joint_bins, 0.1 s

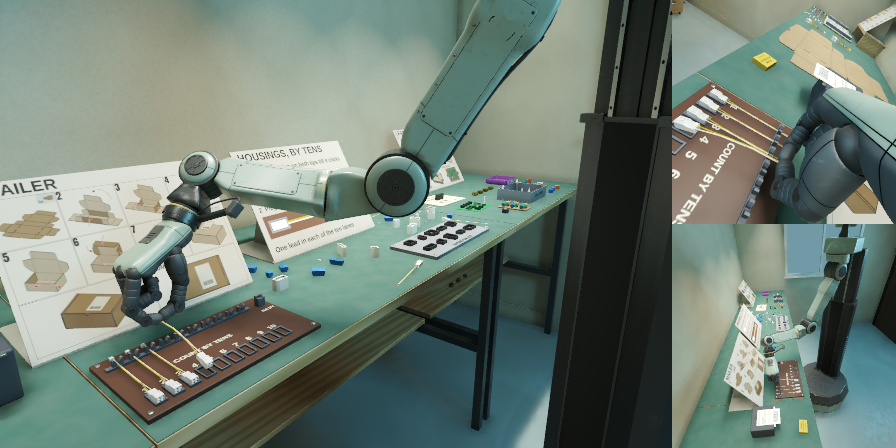R joints 17 24 73 39 -83 -59, 666 -24 823, -4 14 -99, 71 70 7, 0, tips 22 49 129, 25 62 131, 8 54 76, -13 51 67. Torso joints 674. Base. Camera 427 632 1157, -7 -96 -26, -100 8 -2

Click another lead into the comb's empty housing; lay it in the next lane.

128 127 127 127 130 127 0 128 128 128 128 128 128 128 128 128 128 128 128 128 128 128 128
